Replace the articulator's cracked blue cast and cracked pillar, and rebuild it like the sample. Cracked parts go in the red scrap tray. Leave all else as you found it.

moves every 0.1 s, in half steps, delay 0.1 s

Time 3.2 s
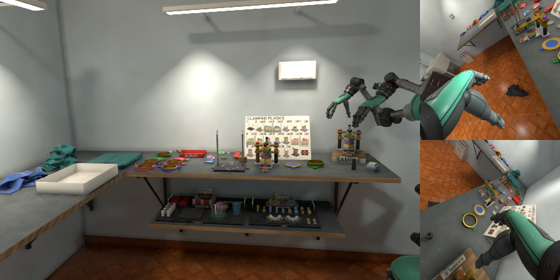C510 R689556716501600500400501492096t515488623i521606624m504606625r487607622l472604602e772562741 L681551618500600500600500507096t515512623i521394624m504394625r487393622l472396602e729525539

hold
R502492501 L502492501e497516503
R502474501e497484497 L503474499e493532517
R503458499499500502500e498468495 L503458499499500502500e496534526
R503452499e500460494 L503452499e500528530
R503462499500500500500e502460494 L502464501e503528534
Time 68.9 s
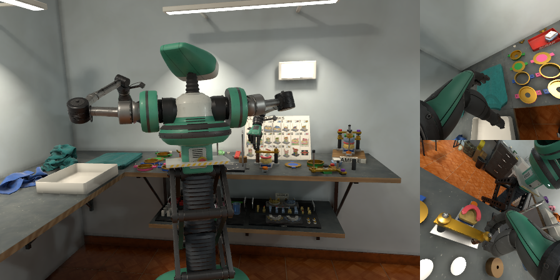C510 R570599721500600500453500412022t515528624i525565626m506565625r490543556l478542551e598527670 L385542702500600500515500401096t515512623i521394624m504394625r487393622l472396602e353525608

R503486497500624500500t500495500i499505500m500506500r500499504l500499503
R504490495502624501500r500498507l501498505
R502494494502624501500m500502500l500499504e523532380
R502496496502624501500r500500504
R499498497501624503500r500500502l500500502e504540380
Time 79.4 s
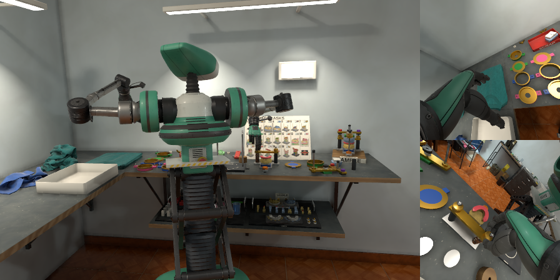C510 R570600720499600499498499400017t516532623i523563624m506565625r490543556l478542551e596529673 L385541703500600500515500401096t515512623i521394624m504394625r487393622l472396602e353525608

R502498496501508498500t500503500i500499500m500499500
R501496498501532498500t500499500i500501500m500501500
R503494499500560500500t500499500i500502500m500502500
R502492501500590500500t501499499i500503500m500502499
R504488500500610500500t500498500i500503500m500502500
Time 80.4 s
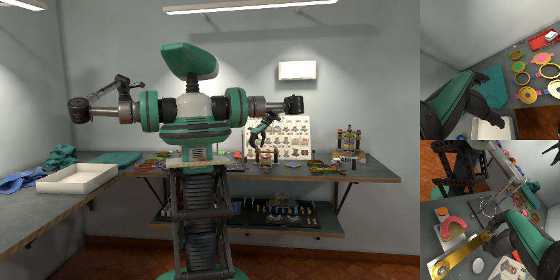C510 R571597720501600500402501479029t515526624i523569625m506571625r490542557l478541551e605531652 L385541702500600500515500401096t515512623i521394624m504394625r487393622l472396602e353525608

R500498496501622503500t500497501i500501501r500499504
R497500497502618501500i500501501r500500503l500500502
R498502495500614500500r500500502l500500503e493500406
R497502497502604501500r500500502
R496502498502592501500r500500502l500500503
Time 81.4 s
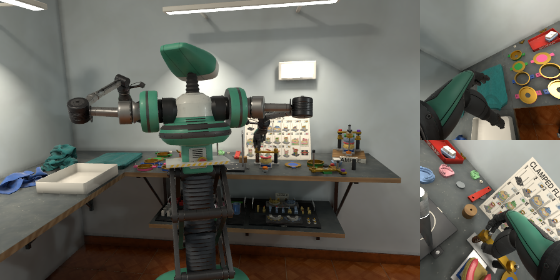C510 R570600719500600499496501600033t515523625i524571626m506571625r490540565l479539559e607531620 L385541702500600500515500401096t515512623i521394624m504394625r487393622l472396602e353525608

hold
hold
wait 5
R498500499t500505500i500495500m500497501
R499502497t500506500i500494500m500496501
R499502497t500506500i500494500m500495501
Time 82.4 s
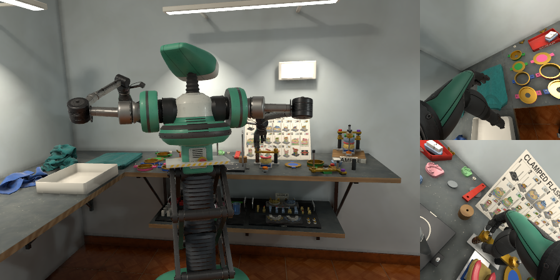C510 R569600719500600500503500600029t515525625i524568626m506569625r490540566l479539560e607532621 L385541702500600500515500401096t515512623i521394624m504394625r487393622l472396602e353525608

Rt500505500i500494500m500494500
Rt500502499i500497499m500498499
R500500500500496500500t500507498i499495498m500496498r500500499l500500499
R499500497500478500500t501515495i498491497m499493496r500500497l500500497
R502500496500456500500t502519494i498489497m499490496
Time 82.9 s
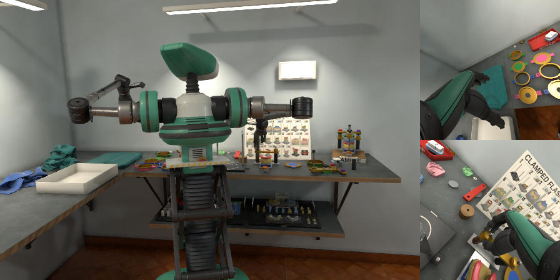C510 R569601719500600500500500600019t515531624i524565625m506565625r490540565l479539559e607532621 L385541703500600500515500401096t515512623i521394624m504394625r487393622l472396602e353525608

R502500496500440500500r500500497
R503500499500430500500t501517494i499487496m500490496r500500497l501501497
R504500500500422500500
R504498500500416500500t500516494r500500497
R502498501500412500500m500489496r500500497l500500498
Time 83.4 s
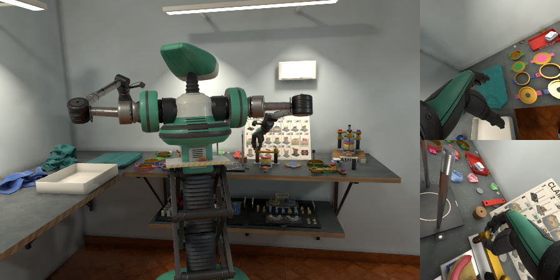C510 R570601719500600499447501585017t516533623i525565626m506565625r490540561l479540555e607529622 L385541703500600500515500401096t515512623i521394624m504394625r487393622l472396602e353525608

R502498501502406501500
R504498502502396501500r500501498l500500498
R504498502500390500500
R501498503500388500500
R501498503500388500500r499501499l500501499
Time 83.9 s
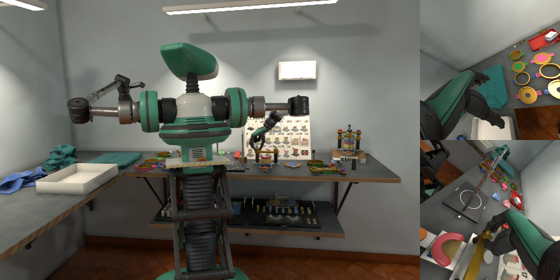C510 R570601720500600500401500515017t515533623i525564625m506565625r491541558l479540552e608531638 L385541702500600500515500401096t515512623i521394624m504394625r487393622l472396602e353525608

R501498503500388500500
R501498503499388497500
R499498502499388497500t501517494m500490496r500501499l500501499e470498589
R497498501501388498500
R497498501500390500500e470490561
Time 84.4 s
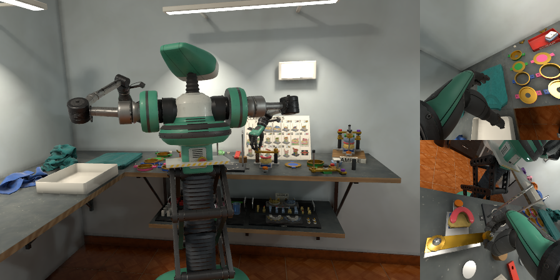C510 R570601720500600500433500426017t515532623i525563625m506565625r490542556l478542551e602532662 L385541703500600500515500401096t515512623i521394624m504394625r487393622l472396602e353525608

R498498499500400500500
R499498497499416497500
R500498496501446498500
R499498497500476500500t502519494i498491497r500501500
R501498498
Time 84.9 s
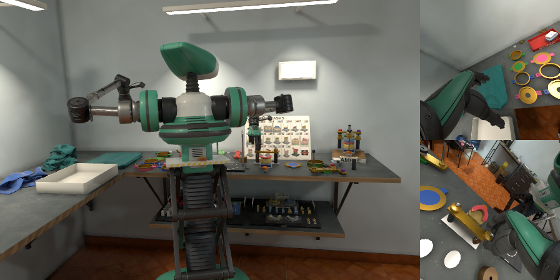C510 R570600720500600500496500400017t515531624i525562625m506564625r490542556l478542551e597531672 L385541703500600500515500401096t515512623i521394624m504394625r487393622l472396602e353525608

hold
hold
Rt502514496i498494498m500494498
R501498498500508500500t500504499i500498499m500498499
R501496498500530500500t500499500i500501500m500501500
R500494500500560500500t500499500i500501500m500501500
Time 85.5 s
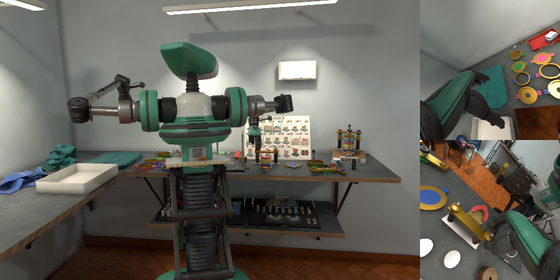C510 R570600720500600500494500400018t514530624i524563625m506565625r490543556l478542551e597531672 L385541703500600500515500401096t515512623i521394624m504394625r487393622l472396602e353525608

R501490498500590500500t500499500i500502500m500502500
R503486499500610500500t500498500i500503500m500502500
R503486497499620502500t501494500i500506500m500505500r500499502l500499501
R503488497499622502500i500506500m500504500r500498503l500498504
R502492494502624501500r500497504l501497504
